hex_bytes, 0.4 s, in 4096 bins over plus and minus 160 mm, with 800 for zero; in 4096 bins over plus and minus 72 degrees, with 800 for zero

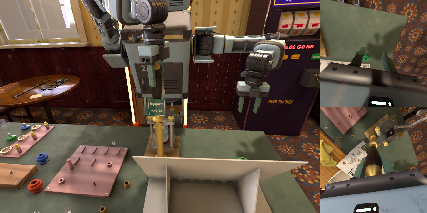R -22 198 561, 0 100 0, 49 0 87, 41. L 366 385 658, 0 100 0, 98 0 -19, 50. Base. Camera 1346, -2 47 88, 100 5 0

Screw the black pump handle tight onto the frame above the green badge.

7FF80080580180180B8778008008008008008008B7800800800
